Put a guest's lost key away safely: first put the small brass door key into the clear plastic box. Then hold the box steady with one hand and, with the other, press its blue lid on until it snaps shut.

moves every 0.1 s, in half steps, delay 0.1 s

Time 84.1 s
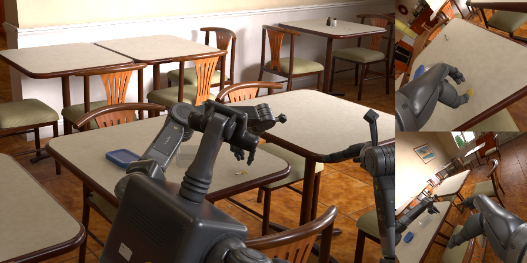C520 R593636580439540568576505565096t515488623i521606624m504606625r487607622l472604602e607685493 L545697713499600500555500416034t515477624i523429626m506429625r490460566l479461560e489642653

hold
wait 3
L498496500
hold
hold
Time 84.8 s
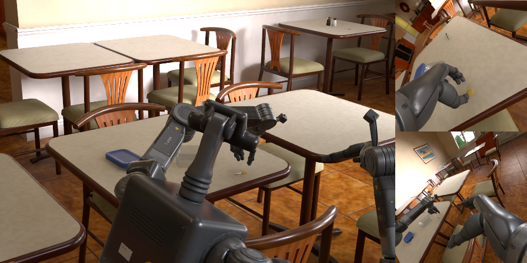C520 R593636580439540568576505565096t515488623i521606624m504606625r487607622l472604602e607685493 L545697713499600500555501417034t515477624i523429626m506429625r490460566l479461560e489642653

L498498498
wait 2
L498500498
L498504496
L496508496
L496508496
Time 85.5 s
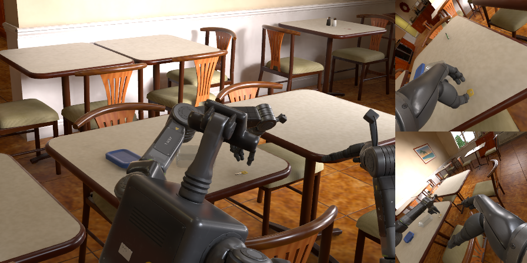C520 R593636580439540568576505565096t515488623i521606624m504606625r487607622l472604602e607685493 L545698713499600500555501417034t515477624i523429626m506429625r490460566l479461560e489642653

L496508496
L498508496
L498510496
L498510496
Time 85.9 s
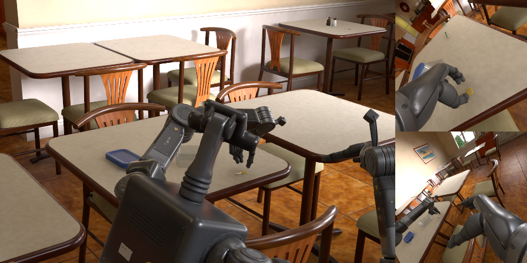C520 R593636580439540568576505565096t515488623i521606624m504606625r487607622l472604602e607685493 L544700713499600500555501417034t515477624i523429626m506429625r490460566l479461560e488643654

L498510496
L498508496
L498508496
L496510496
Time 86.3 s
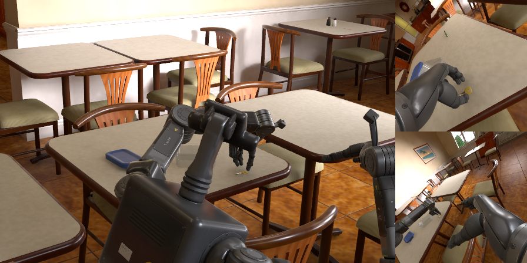C520 R593636580439540568576505565096t515488623i521606624m504606625r487607622l472604602e607685493 L544702712499600500555501417034t515477624i523429626m506429625r490460566l479461560e488644654

L496510496
L496510498
L498508498
L498510498
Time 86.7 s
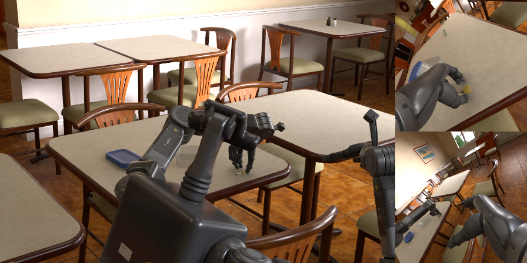C520 R593636580439540568576505565096t515488623i521606624m504606625r487607622l472604602e607685493 L544705712499600500555501417034t515477624i523429626m506429625r490460566l479461560e488645654

L500508498
L500508498
L498498498
hold
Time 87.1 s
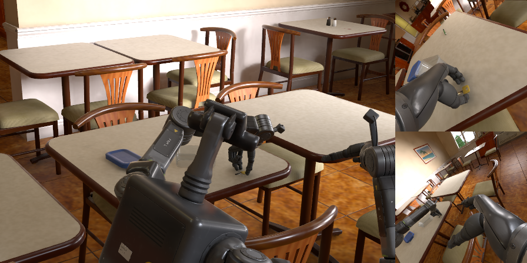C520 R593636580439540568576504565096t515488623i521606624m504606625r487607622l472604602e607685493 L544706712499600500556501417034t515477624i523429625m506429625r490460566l479461560e488645654

Lt500501501
Li501500500
hold
L500498498
Lt499501500
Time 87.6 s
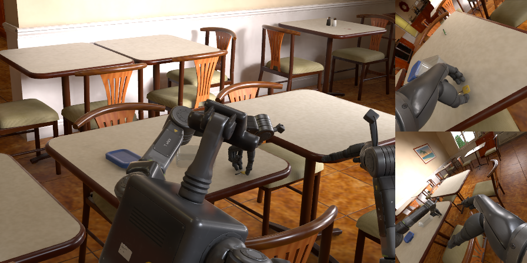C520 R593636580439540568576505565096t515488623i521606624m504606625r487607622l472604602e607685493 L544706712499600500556500417034t515477625i524429625m506429625r490460566l479461560e488645654

L502498498498500500500i499500500
hold
L502498496
L502500496t500501500
